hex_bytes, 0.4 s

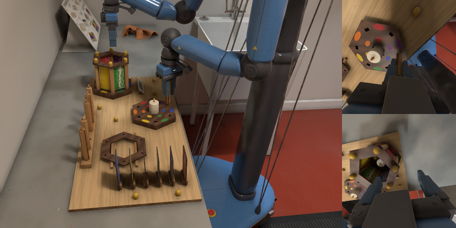R -231 510 1276, 0 100 0, -13 0 99, 94. L 17 625 1036, 0 100 0, 79 0 61, 17. Base. Camera 726, 3 58 82, 100 -4 0

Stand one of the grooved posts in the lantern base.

8008008008008008000008037F77D6800800800FFF800800800
